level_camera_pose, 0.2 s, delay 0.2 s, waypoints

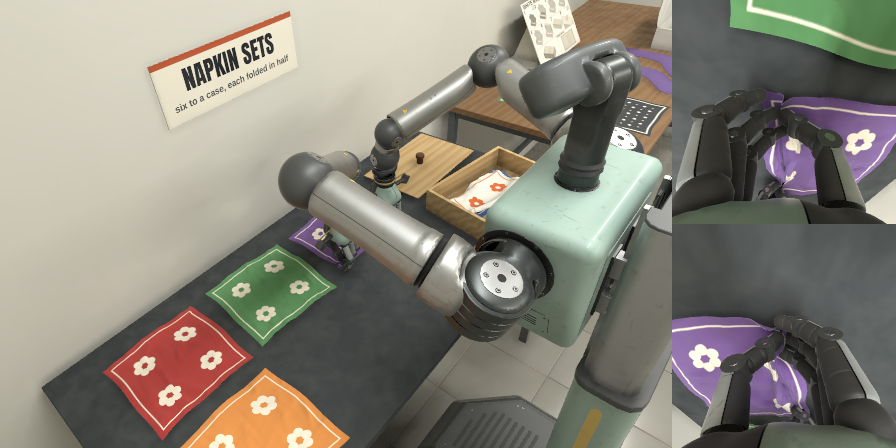R 62 914 1089, -4 100 4, 70 5 -71, 0, tips 0 -9 146, 23 -1 144, 0 8 148, -23 -1 146. L -63 913 948, -4 100 4, -77 -6 64, 0, tips 0 2 144, 23 -28 146, 0 -12 148, -23 1 146. Base. Camera 934, -6 64 77, 100 9 0
R516729522496600504570505429000t500500500i500500500m500500500r500500500 L484728487496600504423494564000t500500500i500500500m500500500r500500500 B500500500

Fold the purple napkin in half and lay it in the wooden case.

R516728522497600504570505429000t500515493i500499500m500488495r500495497 L484728487497600503423495564000t500490495i500501500m500512496r500505498
